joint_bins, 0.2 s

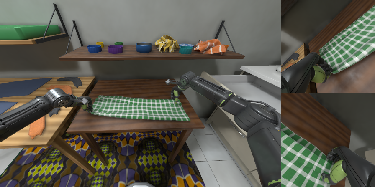R joints 80 37 -78 69 67 -72 34, 627 -247 776, -21 0 -98, 98 -2 -21, 51, tips 15 14 124, 21 80 125, 4 80 125, -12 79 122, -27 82 110. L joints 61 69 -61 108 61 -62 34, 512 325 787, 0 0 -100, -99 11 0, 0, tips 12 -44 122, 21 -51 126, 4 -52 125, -12 -47 122, -27 -49 109. Torso joints 262. Base. Head 0 38. Camera 109 1 1244, 79 0 -62, 0 -100 0

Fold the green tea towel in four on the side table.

127 132 128 137 127 127 132 135 128 128 128 128 128 128 128 128 128 128 128 128 128 128 128 128 128 128 128 128 128 128 0 128 128 128 128 128 128 128 128 128 128 128 128 128 128 128 128 128 128 128 128 128
